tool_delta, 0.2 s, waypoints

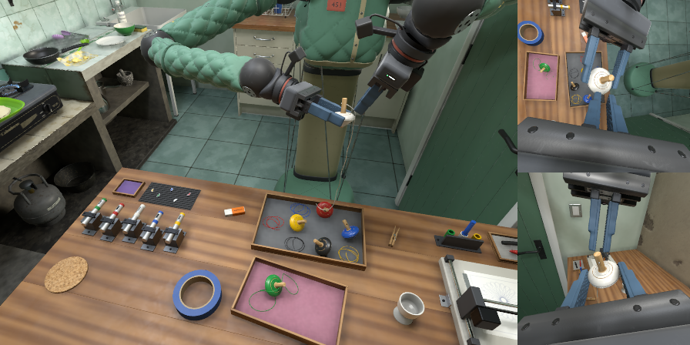R 171 326 541, 84 19 -51, -46 -27 -85, 48. L 207 292 529, -29 92 27, 49 -10 87, 11. Camera 692, -1 67 75, 100 1 0

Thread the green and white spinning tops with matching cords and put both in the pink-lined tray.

R500500500500500500490 L499500511500500500500
